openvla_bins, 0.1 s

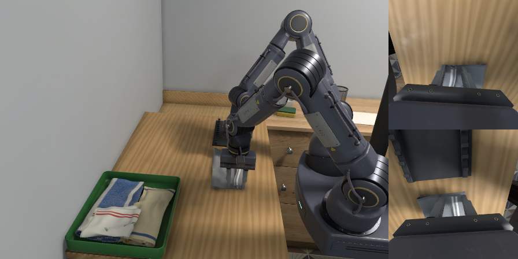R 161 84 1363, -2 89 45, 99 8 -11, 42. L 140 181 1172, -1 89 45, -99 -7 12, 38. Base. Camera 706, 2 -89 -46

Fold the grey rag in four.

128 128 128 128 128 128 99 126 127 127 128 128 129 89 128 128 128
